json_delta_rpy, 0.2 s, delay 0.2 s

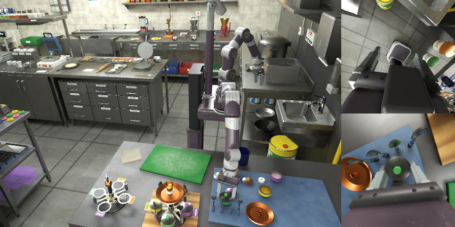R 110 -728 67, -6 -34 -94, -98 19 0, 61. L 318 386 234, 18 -10 -98, 32 -93 16, 94. Base. Camera 87 -1599 1041, -23 84 -50, 97 24 -5

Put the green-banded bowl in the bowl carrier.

{"right": {"position": {"x": -3.5, "y": 8.3, "z": 38.3}, "grip": 0.54}}
